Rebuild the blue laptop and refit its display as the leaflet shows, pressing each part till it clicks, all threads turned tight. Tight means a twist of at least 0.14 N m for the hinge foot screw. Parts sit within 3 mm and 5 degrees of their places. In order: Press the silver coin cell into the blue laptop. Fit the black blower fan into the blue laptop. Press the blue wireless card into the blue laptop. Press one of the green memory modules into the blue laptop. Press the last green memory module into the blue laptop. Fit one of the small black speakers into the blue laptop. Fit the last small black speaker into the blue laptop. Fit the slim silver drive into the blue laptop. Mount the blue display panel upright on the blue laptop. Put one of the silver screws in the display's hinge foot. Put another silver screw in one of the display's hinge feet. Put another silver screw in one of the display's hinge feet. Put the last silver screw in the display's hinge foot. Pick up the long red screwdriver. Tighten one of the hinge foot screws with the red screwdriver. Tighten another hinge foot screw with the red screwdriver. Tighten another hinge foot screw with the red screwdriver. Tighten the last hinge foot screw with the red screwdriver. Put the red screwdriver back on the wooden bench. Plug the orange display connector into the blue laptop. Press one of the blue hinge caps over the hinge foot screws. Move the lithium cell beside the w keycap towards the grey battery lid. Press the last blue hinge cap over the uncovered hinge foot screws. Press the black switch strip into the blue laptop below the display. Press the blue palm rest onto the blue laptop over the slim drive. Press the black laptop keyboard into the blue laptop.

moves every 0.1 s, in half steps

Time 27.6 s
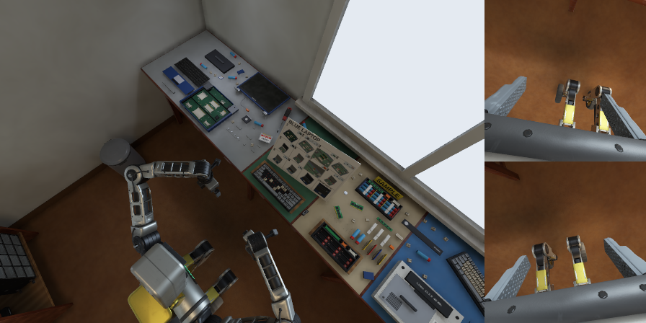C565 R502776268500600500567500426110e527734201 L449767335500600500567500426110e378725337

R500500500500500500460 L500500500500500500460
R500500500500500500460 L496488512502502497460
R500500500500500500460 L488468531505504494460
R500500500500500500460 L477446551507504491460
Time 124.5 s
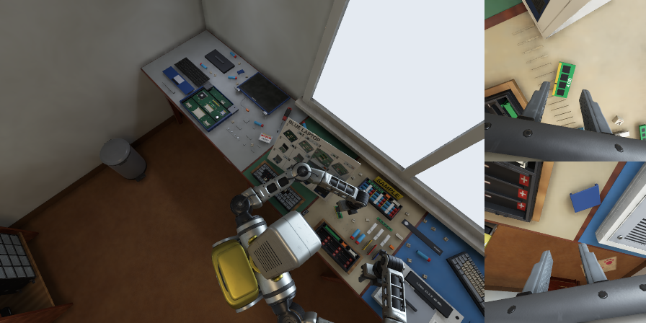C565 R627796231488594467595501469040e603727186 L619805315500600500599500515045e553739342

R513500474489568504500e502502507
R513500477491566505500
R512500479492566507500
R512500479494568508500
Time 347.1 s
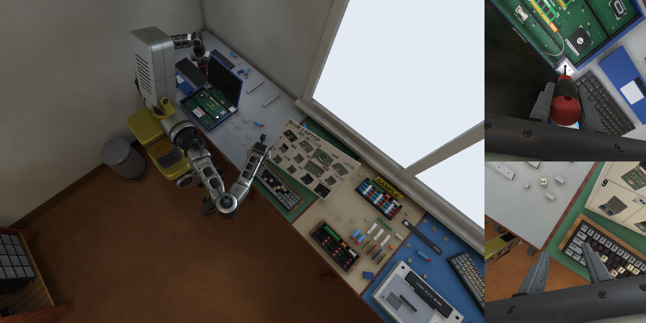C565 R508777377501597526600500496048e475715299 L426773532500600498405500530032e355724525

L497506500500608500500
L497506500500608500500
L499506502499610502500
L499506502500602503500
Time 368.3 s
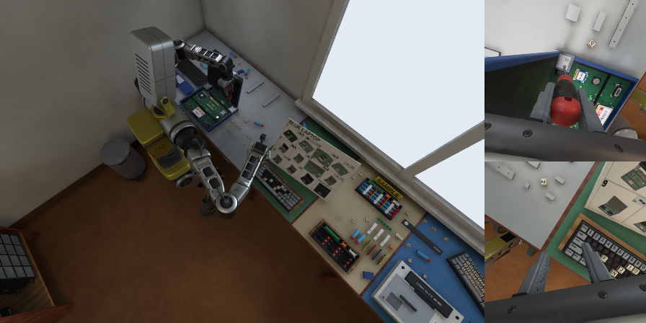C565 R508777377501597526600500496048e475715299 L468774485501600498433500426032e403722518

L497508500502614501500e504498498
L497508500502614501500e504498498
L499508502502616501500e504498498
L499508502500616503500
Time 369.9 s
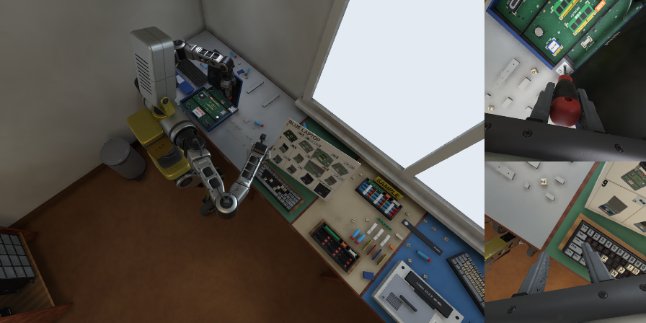C565 R508777377501597526600500496048e475715299 L467774486498600501529500596032e404722518

L500488500502494501500
L500488500502458501500
L501494498501418498500
L501498498501398498500
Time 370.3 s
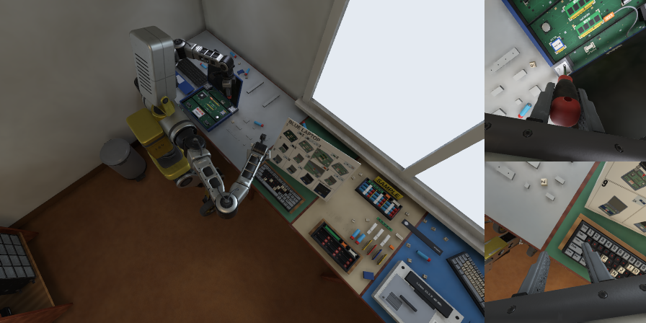C565 R508777377501597526600501496048e475715299 L467772486498600501499499600032e404721518

L498500499500394500500e499496502
L498500499500394500500
L501500498500394500500
L501498498500394500500
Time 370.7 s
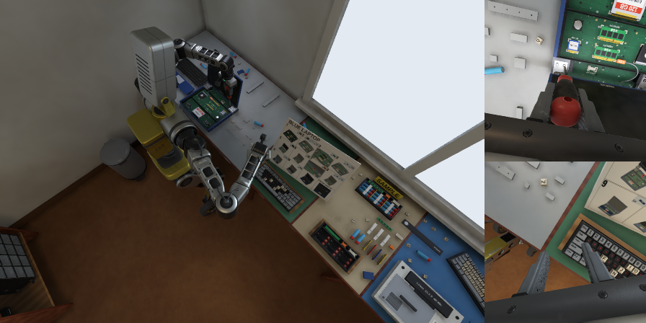C565 R508777377501597526600500496048e474715299 L467772486498600499429499570032e404721518

L501500498500392500500
L501500498500392500500e495496503
L503500500500394500500
L502498501500394500500
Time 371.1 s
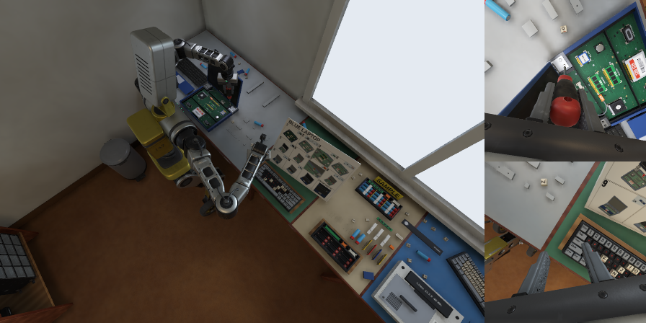C565 R508777377501597526600500496048e474716299 L468772485499600498400499499032e403720518

L502500501501394498500
L500500500501394498500
L500500500500394500500e500498500
L502500501500394500500
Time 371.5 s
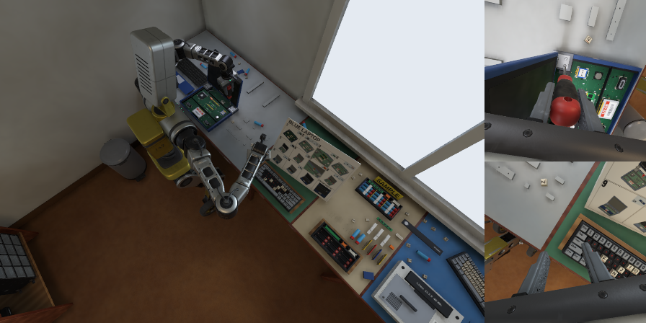C565 R508777377501597526600500496048e474715299 L468772485501600499430500429032e403721518

L502500501500392500500
L500500500500392500500e500500500
L500500500500394500500
L502498501500394500500
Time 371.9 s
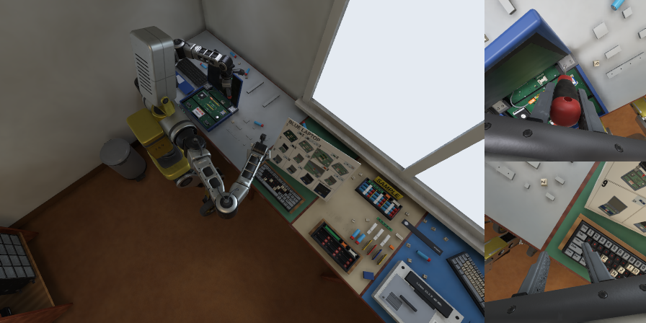C565 R508777377501597526600500496048e475715299 L468772486502600500501500400032e403721518

L499500502500394500500e499494502
L499500502500394500500
L499498502501394498500
L500498500501392498500
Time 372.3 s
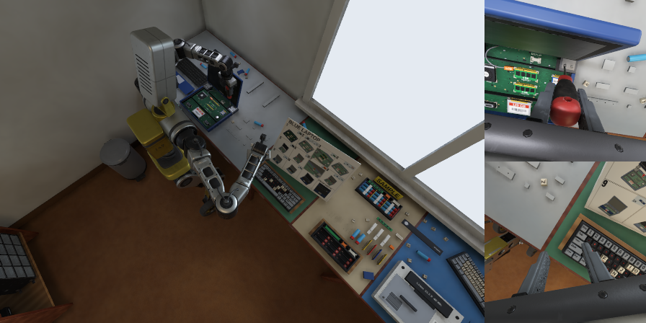C565 R508777377501597526600500496048e474716299 L468772486501600502571500430032e403721518

L499502502498400499500
L499510502498438499500
L500518500500484500500
L501514498500540500500e500500500
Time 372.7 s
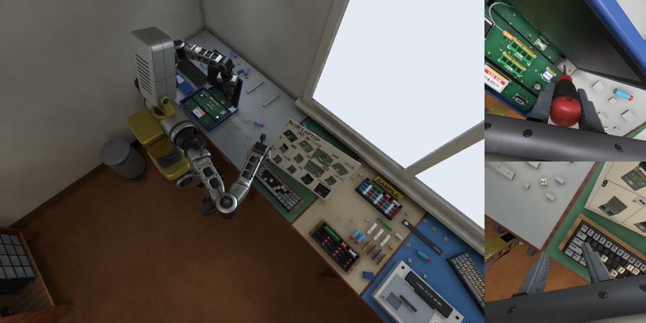C565 R508777377501597526600500496048e474715299 L468774486501600502595500469032e403722518

L501508498500582500500e500496500
L500508500500604500500e496502502
L500508500500608500500e500502500
L500508500499608502500e500502500
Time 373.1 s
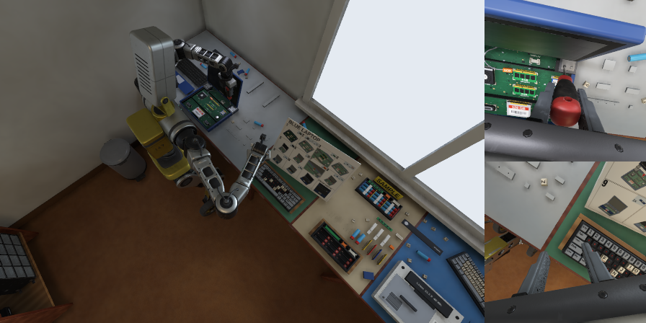C565 R508777377501597526600500496048e475715299 L468774486502600501555500416032e403721518

L500508500499608502500e500502500
L498508499500608500500e500502500
L498508499500608500500e500500500
L498508499500610500500
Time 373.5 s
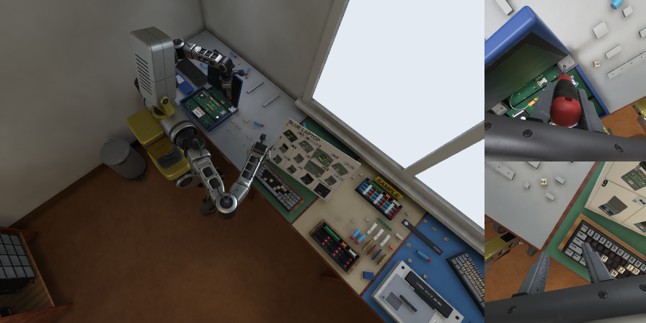C565 R508777377501597526600500496048e475715299 L468774486502600499480500402032e403721518

L500508500500610500500
L498508499500608500500
L498508499502608501500
L497508500502610501500e504498498
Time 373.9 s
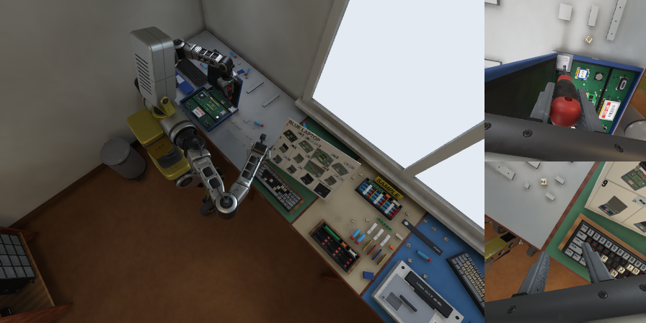C565 R508777377501597526600500496048e475715299 L468774485501600499417500445032e403722518

L499508502500610500500e500496500
L499508502500608500500
L499508502500608500500
L499506502502608501500
